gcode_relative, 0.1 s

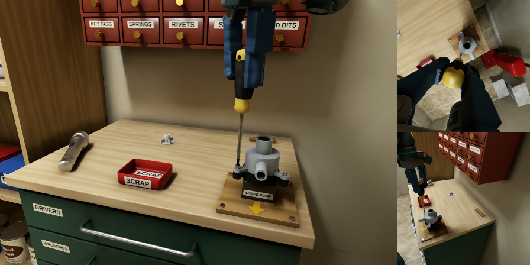R 389 -441 236, 6 -5 -100, -93 -37 -4, 31. Camera 15 -307 284, 93 -13 -34, -13 -99 3

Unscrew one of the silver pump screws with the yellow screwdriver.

G91 G1 X0.0 Y-0.1 Z0.0 A0.1 B0.1 C0.8 S21.4
